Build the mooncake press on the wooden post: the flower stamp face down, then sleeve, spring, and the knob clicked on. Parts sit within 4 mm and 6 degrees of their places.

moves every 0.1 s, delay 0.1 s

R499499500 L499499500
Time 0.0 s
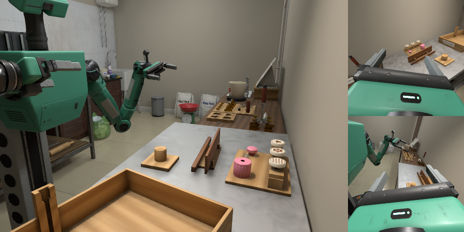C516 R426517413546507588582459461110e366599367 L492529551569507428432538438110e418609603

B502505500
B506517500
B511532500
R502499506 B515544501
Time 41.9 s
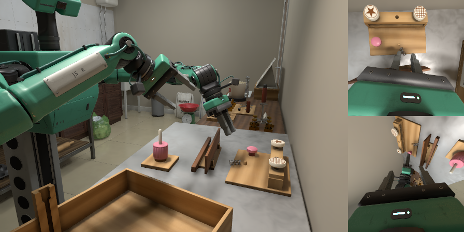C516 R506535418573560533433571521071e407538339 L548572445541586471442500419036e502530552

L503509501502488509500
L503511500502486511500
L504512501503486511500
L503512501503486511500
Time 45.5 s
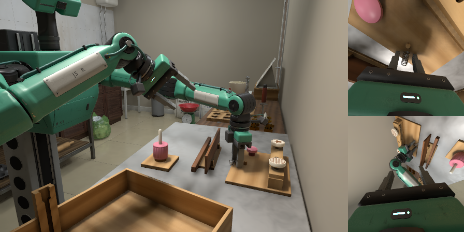C516 R506535418573560533433571521071e407538339 L555601444500600500507500400036e496540516

hold
L499499501500500500478
hold
hold
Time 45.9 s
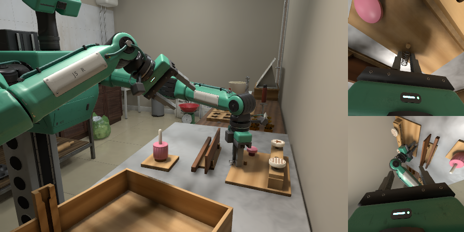C516 R506535418573560533433571521071e407538339 L555601444500600500507500400018e496540516

hold
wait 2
L499491501499501498500
L499482501499501497500e503490506
L499468501497503495500e506483515
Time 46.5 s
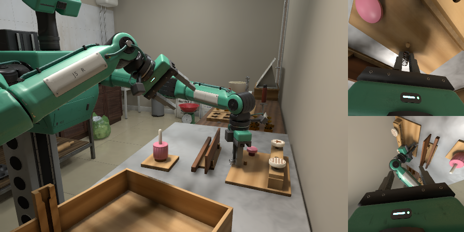C516 R506535417573560533433571521071e407538339 L555599443501600500506500400018e496540517

L498456501496505492500
L491450502493508487500
L482451503491510483500
L474460504490512480500
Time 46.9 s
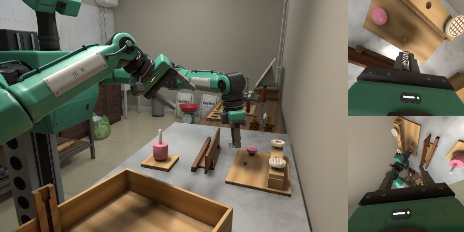C516 R506535417573560533433571521071e407538339 L553581443516598491497492400018e500532529

L467470504489513478500
L463479504488514477500
L461484505488515477500
L460487505489514477500
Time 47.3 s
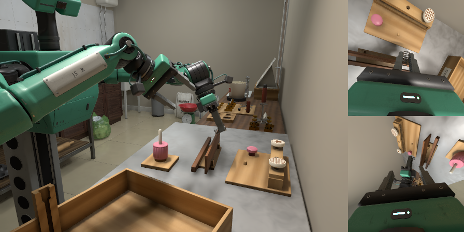C516 R506535418573560533433571521071e407538339 L539569445543585469473480406018e502530552

L460488504489514477500
L460487504489514477500
L458486504488515477500
L457487504488514477500
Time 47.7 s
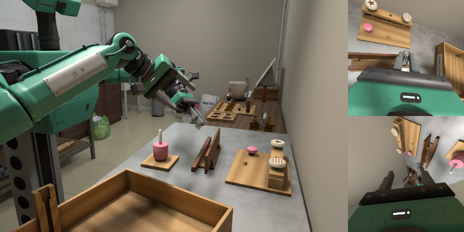C516 R506535418573560533433571521071e407538339 L522563448559560446447478418018e500535568

L456489505488514477500
L455491505489514477500
L455494505489514477500
L455497505489514477500
